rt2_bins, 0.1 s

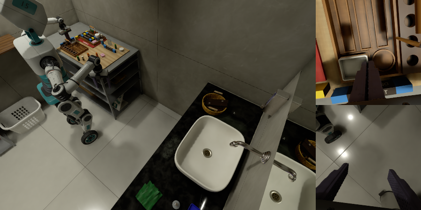R 278 -470 1033, 0 0 -100, 74 -67 0, 87. L 423 579 876, 0 0 -100, -98 -18 0, 2. Base. Camera -34 -1420 2007, 42 43 -80, 73 -68 1

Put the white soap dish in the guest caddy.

0 128 128 128 128 128 128 83 127 128 125 128 128 128 247 128 128 128
